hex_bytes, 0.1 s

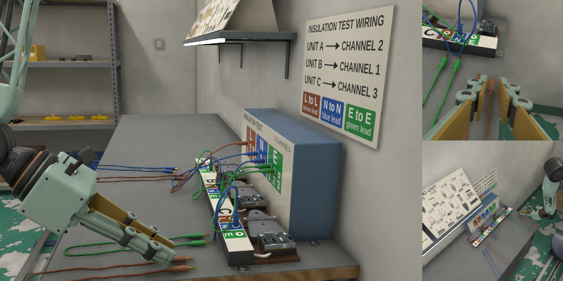R -89 354 603, 78 61 13, 17 0 -99, 20. Base. Camera 404, 0 24 97, 100 -1 0

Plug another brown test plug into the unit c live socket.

7DA80585C800800800E22800800800
